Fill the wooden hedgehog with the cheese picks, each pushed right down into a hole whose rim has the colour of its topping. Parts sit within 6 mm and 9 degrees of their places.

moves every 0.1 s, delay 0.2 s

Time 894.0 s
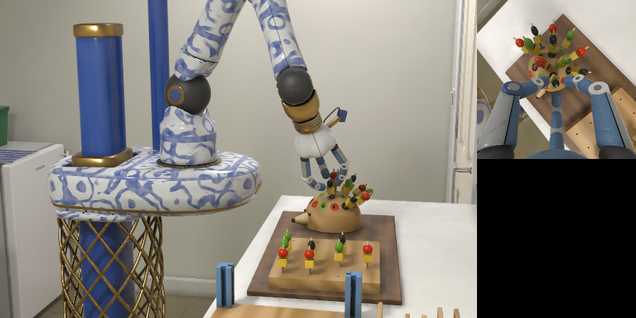C512 R552591633534586538515534407027t500479647i518511647m482511647e505475657

R481490468493504497500
R479494463491505498500
R478498460490504499500
R477501459488503499500
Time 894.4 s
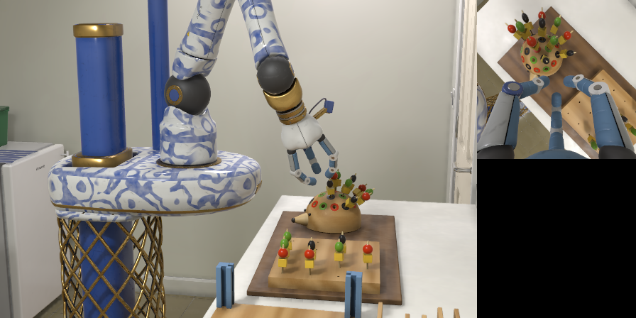C512 R545587622539587528512526404027t500479647i519511647m482511647e500473656

R477503458487503500500
R478505459487503502500
R479508459488502504500
R480510460488501505500
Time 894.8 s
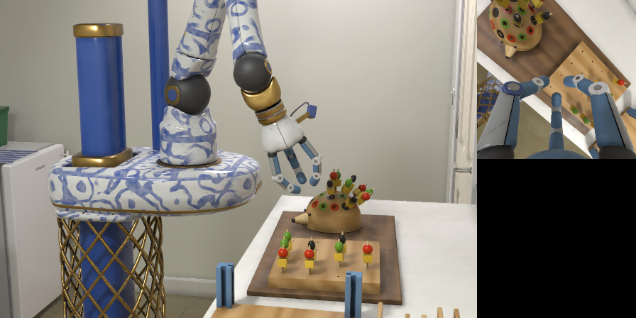C512 R533588601541591508507506400027t500479647i519511647m482511647e497473652

R483514464489501505500
R487516470491501506500
R492515480495501505500
R497512490497500504500
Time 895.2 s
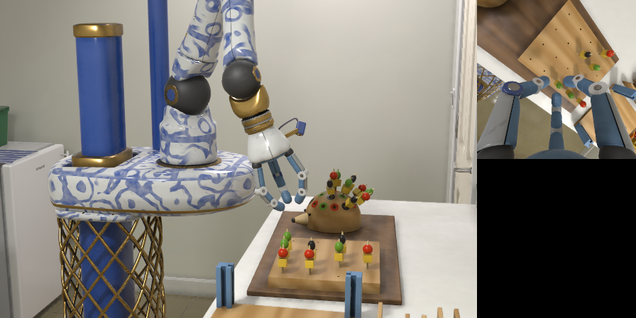C512 R525594585533594494506492400027t500479647i519511647m482511647e500477646

R499509496
R501507499
R501506499
R501504500
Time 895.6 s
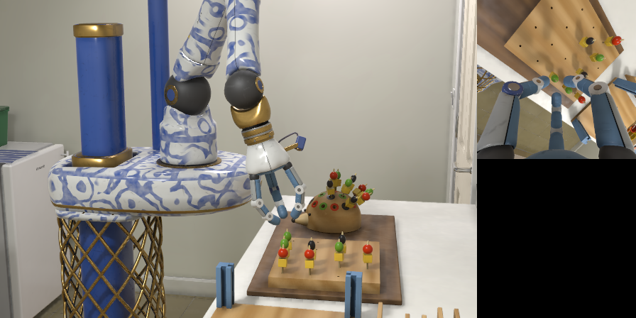C512 R524599582530595492506490401027t500479647i519511647m482511647e502479643

hold
hold
R500500500
hold
Rt500498500i502501500m498501500
